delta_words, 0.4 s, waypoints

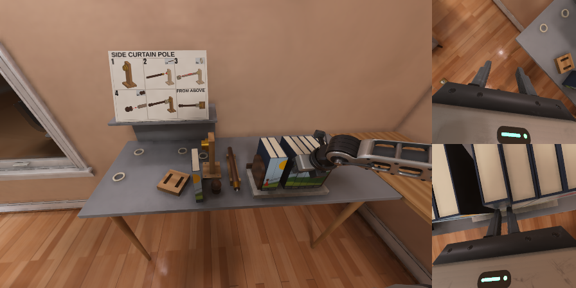R 306 418 391, -3 87 49, 100 0 6, 13. L -469 254 85, -30 87 40, 80 0 60, 54. Base. Head -17 37. Camera 1358, 0 60 80, 100 0 0

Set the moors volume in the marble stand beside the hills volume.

R left 31 up 32 near 19 ccw 1 open 39 L right 0 B500500500
